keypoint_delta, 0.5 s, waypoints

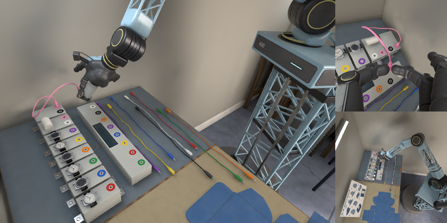R -289 418 636, -68 73 12, -12 -28 95, 4, tips 0 -16 159, 30 94 176, 0 11 161, -30 95 176. Base. Camera 612, 6 61 79, 100 -9 0

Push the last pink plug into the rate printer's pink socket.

R435573520468457439468471432t500522485i500500500m500468475r500500500 B500500500
